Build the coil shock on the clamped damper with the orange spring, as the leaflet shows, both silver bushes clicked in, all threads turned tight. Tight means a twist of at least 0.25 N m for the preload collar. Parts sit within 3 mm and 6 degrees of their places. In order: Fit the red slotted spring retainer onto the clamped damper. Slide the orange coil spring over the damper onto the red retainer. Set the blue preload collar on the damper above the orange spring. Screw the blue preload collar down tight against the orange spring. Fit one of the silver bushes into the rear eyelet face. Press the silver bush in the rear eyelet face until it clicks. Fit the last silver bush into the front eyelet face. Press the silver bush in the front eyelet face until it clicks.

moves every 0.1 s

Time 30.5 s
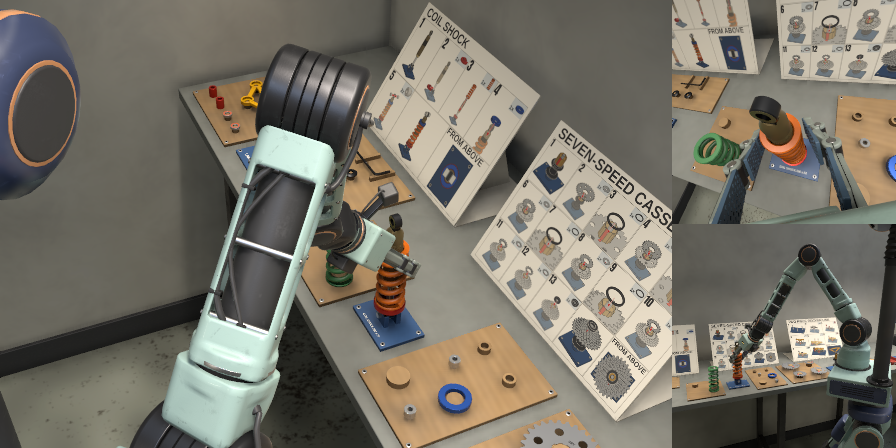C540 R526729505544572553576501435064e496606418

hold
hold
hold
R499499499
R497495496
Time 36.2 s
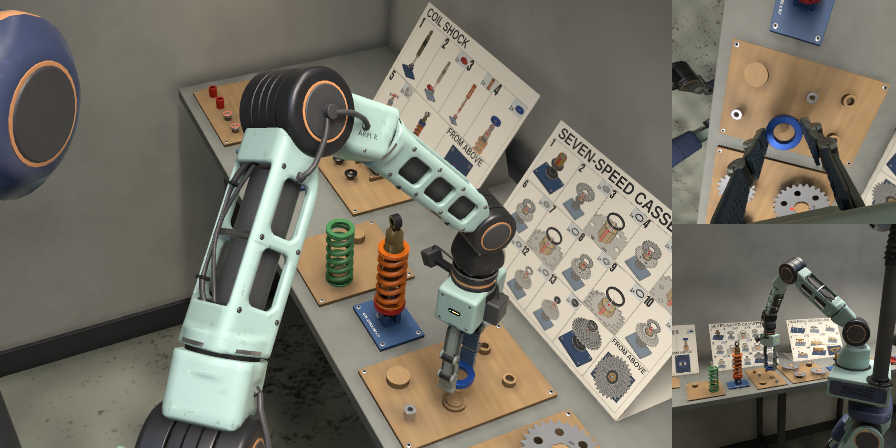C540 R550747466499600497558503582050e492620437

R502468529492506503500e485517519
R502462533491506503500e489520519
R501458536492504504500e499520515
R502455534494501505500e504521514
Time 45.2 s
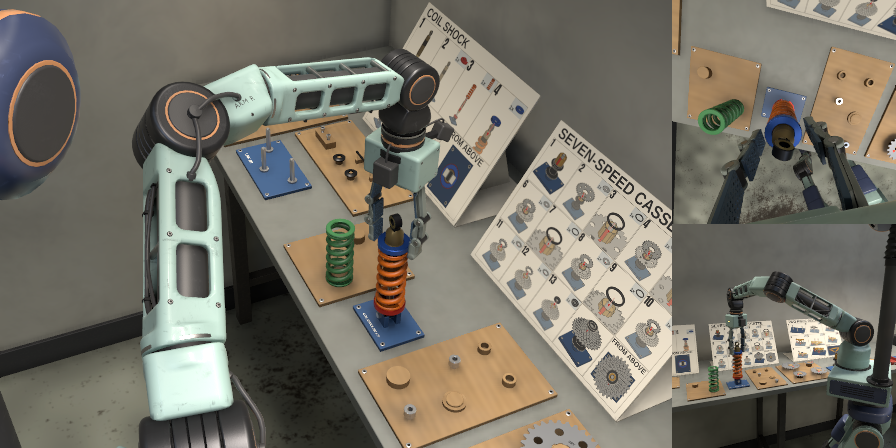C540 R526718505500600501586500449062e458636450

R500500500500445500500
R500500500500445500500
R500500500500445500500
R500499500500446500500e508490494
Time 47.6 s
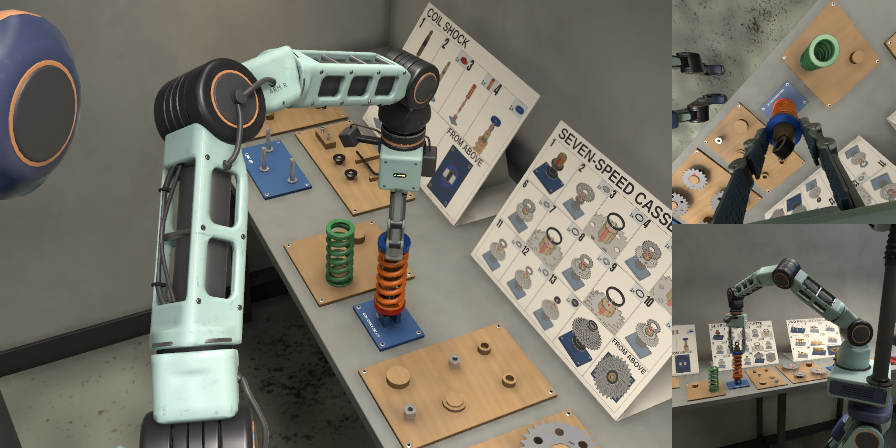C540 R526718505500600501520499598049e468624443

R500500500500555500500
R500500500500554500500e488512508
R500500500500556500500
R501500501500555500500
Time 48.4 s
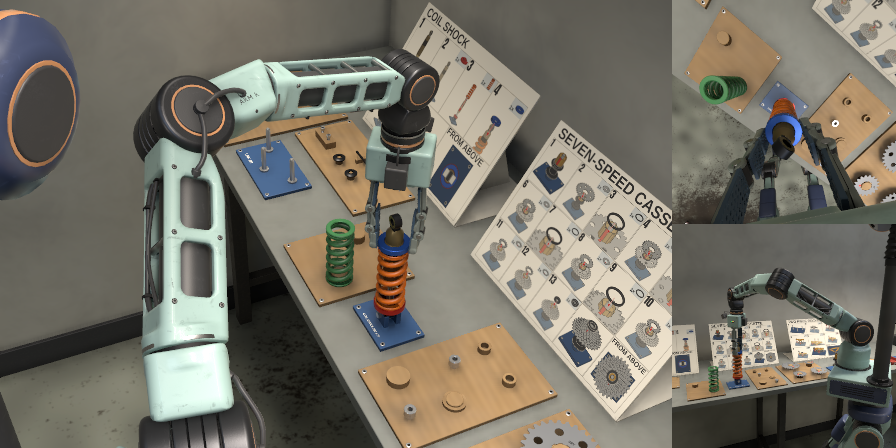C540 R525718505500600501595500470049e460633449

R502500501500554499500e493514507
R502500501500555499500
R503500501500556499500
R503500501500555499500
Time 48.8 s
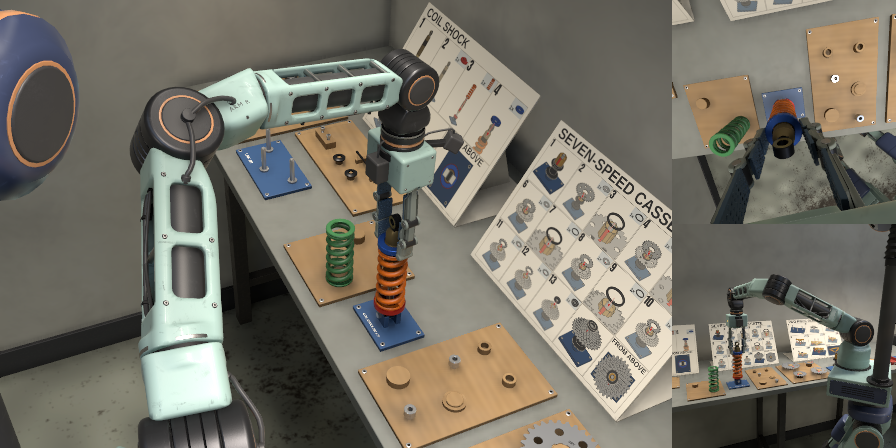C540 R525718505500600501542501409049e457639451

R503500501499555499500
R503500500499555499500e496515506
R503500500499556499500
R503500500499555499500
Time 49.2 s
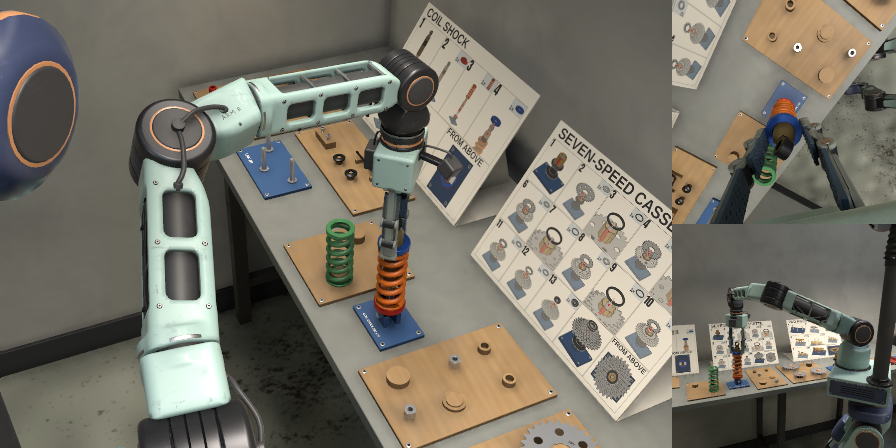C540 R525718505500600501461501408049e454644453

R503500499499555499500
R503500499499554500500
R503500499499555500500e500513505
R503500499499556500500
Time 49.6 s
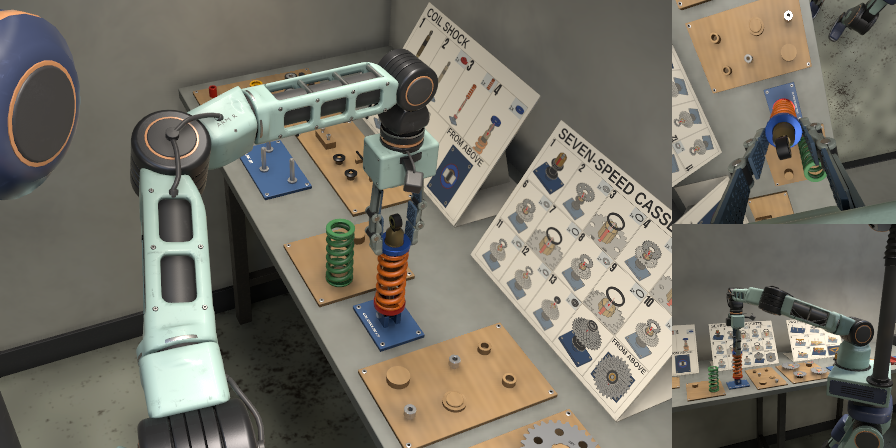C540 R525718505500600501406501467049e453649455

R503500499499555500500
R502500498499554500500
R502500498500546500500
R502500498500526500500
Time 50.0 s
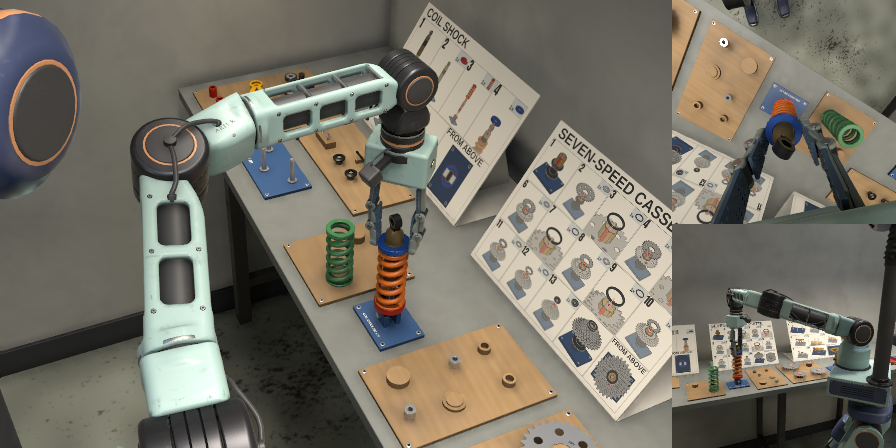C540 R525718505500600501407500538049e453652456

hold
hold
R501500499500500500513
hold
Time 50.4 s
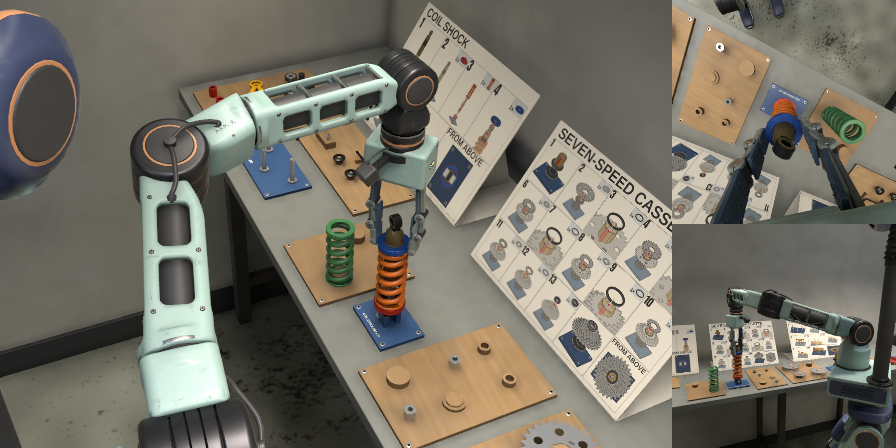C540 R526718505501600501408500540054e453653456

R501500499
hold
R500500500499498500500
R500500500499481500500e500501500
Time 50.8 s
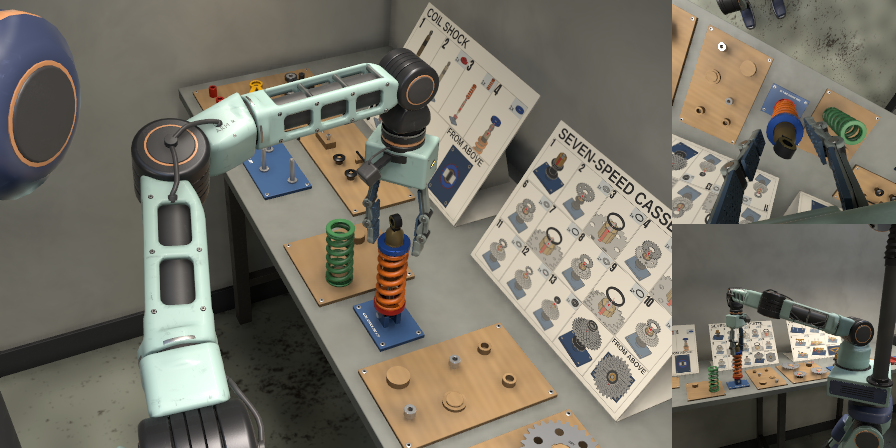C540 R526718505501600500407500536062e453653456

R500500500500459500500
R500500500500447501500
R500500500500446501500
R500500499500445500500e500492497
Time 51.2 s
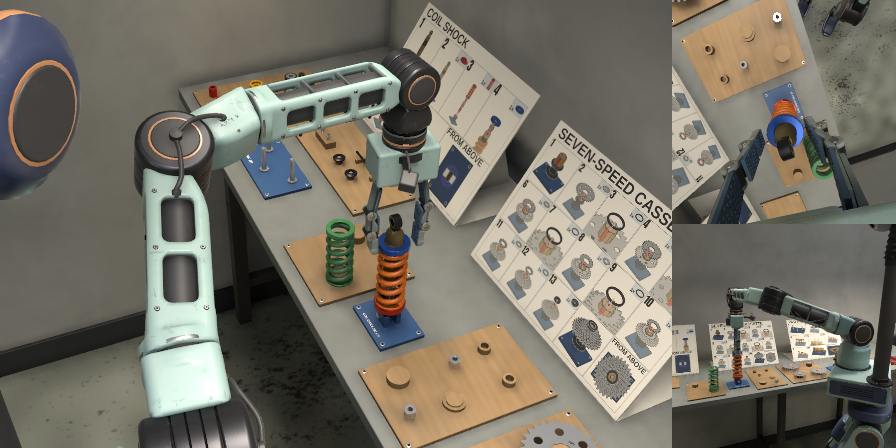C540 R526718505500600501408500460062e454649455

R500500500500445500500
R500500500500445500500
R501500500500445500500
R500499500500446500500
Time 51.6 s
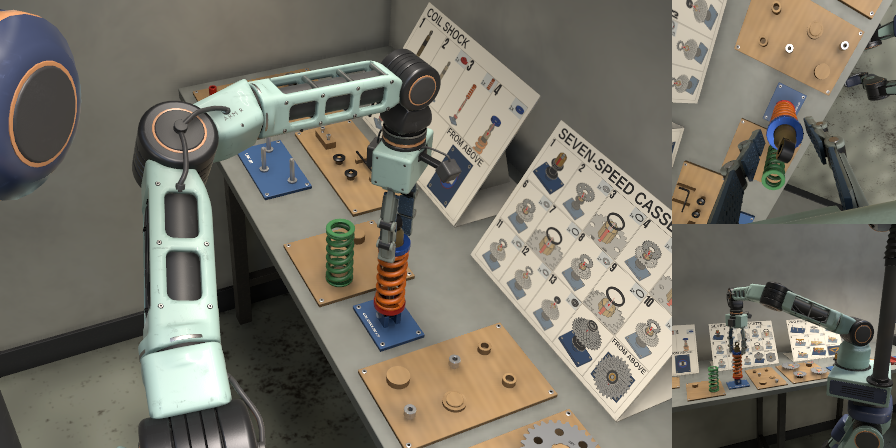C540 R526718505500600500468500405062e455645453

R500500500500445500500e502492497
R500500500500445500500
R499500500500445500500
R499499500500445500500
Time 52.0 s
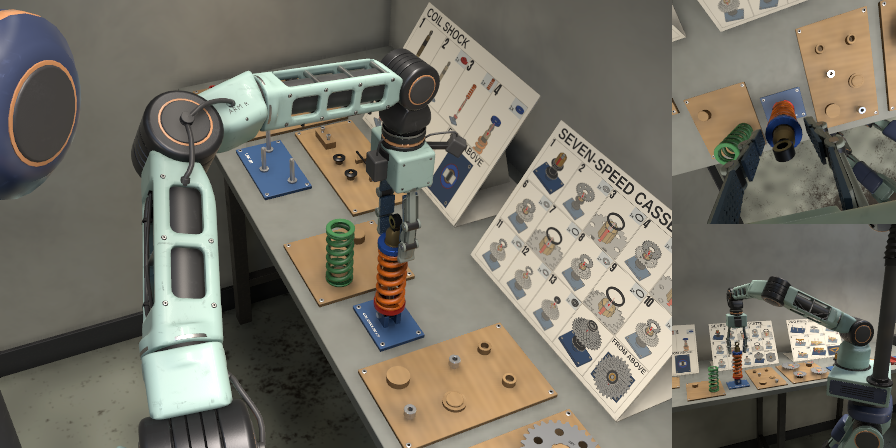C540 R526718505500600501549500413062e456640452

R500500500500445500500
R501500500500445500500
R500500500500446501500e506490495
R499500500500446501500
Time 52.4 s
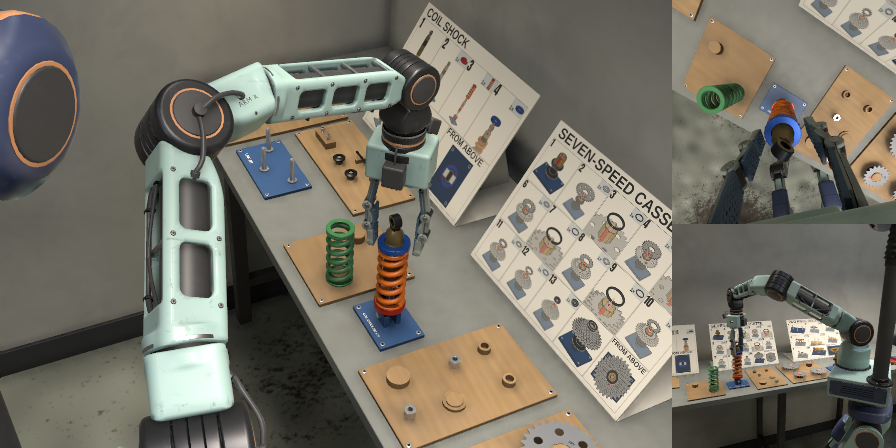C540 R526718505500600500597500478062e459635449

R500500500500445500500
R501500499500445500500
R500500500500445500500
R500500500500445500500
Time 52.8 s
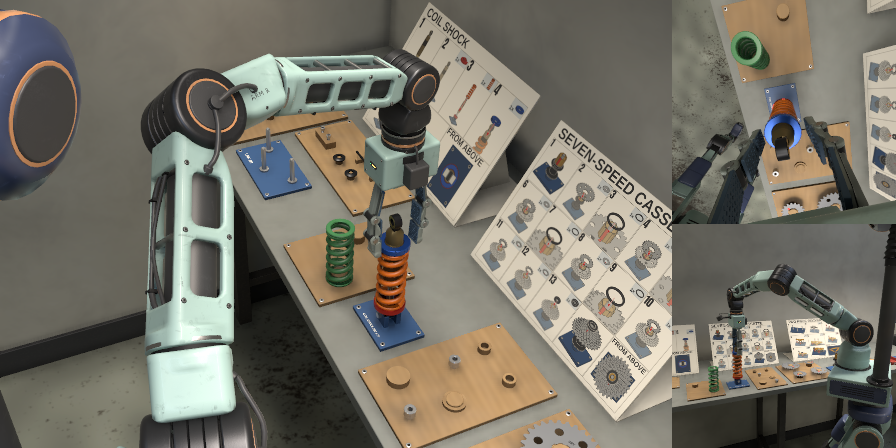C540 R526718505501600501582499558062e463630447

R500500500500445500500e508490494
R500499500500446501500
R500500500500446501500
R500500500500446500500
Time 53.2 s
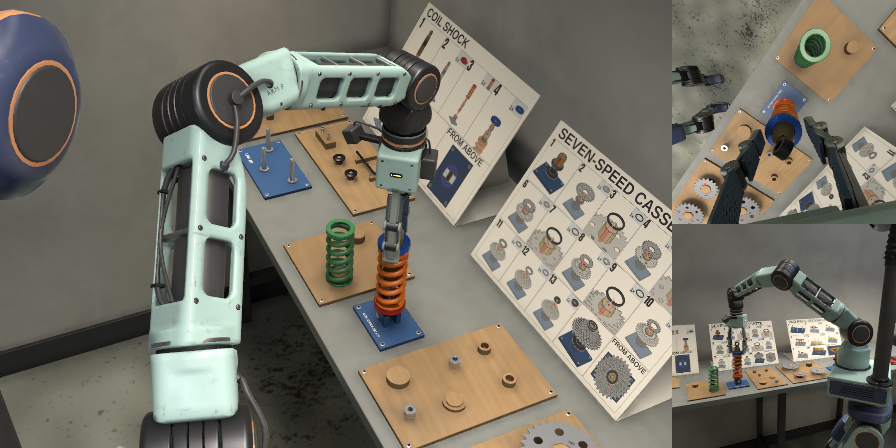C540 R526718505500600501512499599062e467625444

R500500500500447500500
R500500500500463500500
hold
R499500500500498500500
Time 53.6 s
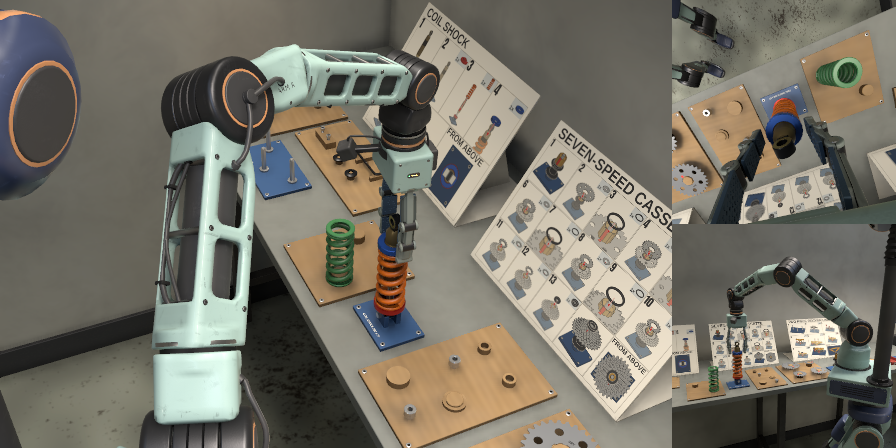C540 R526718505501600501469499595062e471622442

R499500500500500500477
hold
hold
hold
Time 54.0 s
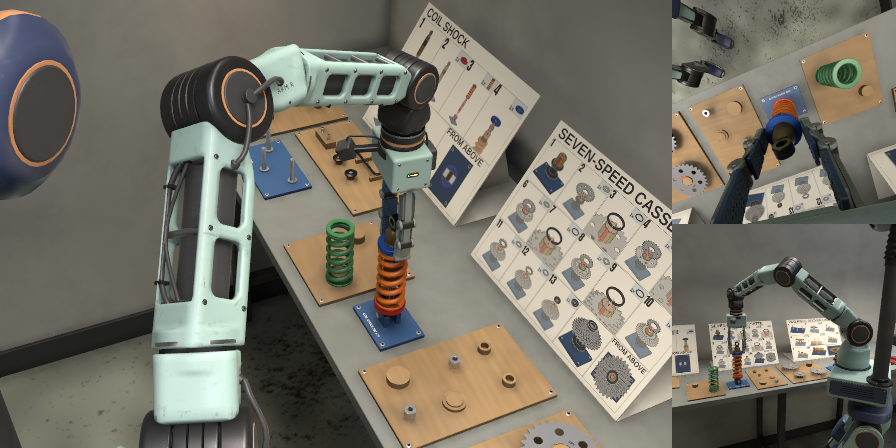C540 R526718505501600501469499595051e470622442

hold
hold
R501500499500502500500
R501500499500519500500
